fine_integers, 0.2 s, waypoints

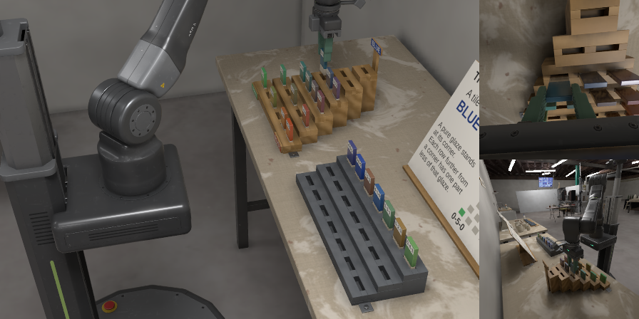R 614 328 971, 0 0 -100, 1 -100 0, 35. Base. Camera 88 -1206 1802, 14 79 -59, 98 -20 -3
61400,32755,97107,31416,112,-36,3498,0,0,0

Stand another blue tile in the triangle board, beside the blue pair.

61415,32764,95972,31417,112,-32,2529,1,13,-2
